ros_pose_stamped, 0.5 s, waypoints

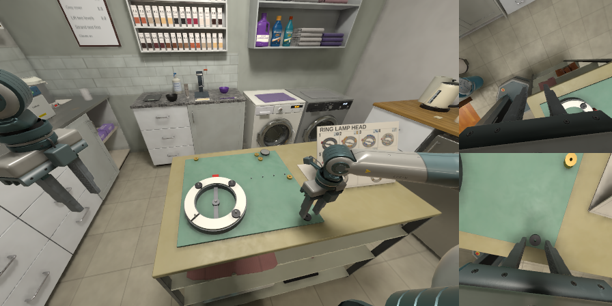R 385 -406 884, 0 0 -100, 0 -100 0, 50. L 471 272 1091, 0 0 -100, 94 -34 0, 44. Base. Camera 138 -23 1417, 78 -21 -60, -26 -97 0
right_pose: {position: {x: 0.3846, y: -0.4059, z: 0.8838}, orientation: {x: -1.000, y: 0.001, z: 0.002, w: 0.001}}
right_gripper: {position: 0.0496}
left_pose: {position: {x: 0.4711, y: 0.2717, z: 1.0908}, orientation: {x: -0.818, y: -0.575, z: -0.001, w: 0.000}}
left_gripper: {position: 0.0438}
base: {forward: 0.0000, left: 0.0000, turn_left: 0.000}

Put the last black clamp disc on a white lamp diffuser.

right_pose: {position: {x: 0.3853, y: -0.4043, z: 0.8629}, orientation: {x: -1.000, y: 0.001, z: 0.001, w: 0.001}}
left_pose: {position: {x: 0.4713, y: 0.2718, z: 1.0907}, orientation: {x: -0.818, y: -0.575, z: 0.000, w: -0.001}}
base: {forward: -0.0001, left: 0.0000, turn_left: 0.000}
